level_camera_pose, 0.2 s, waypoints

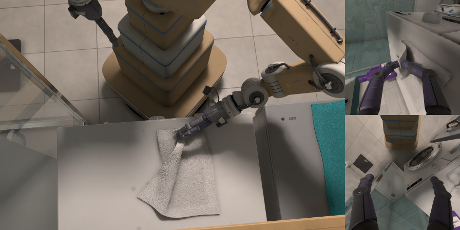R -203 867 450, 0 100 0, 76 0 -65, 126, tips 0 -74 146, 0 74 147. L 28 1037 197, -82 40 -40, 39 91 12, 0, tips 0 7 145, 0 -10 147. Camera 1935, 0 97 24, 100 0 0
R449717362500600500576500435126t500500500i500500500 L507759299418540460539591512000t500500500i500500500

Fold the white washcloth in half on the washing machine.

L507759299418540459539591512000t500473483i500543469
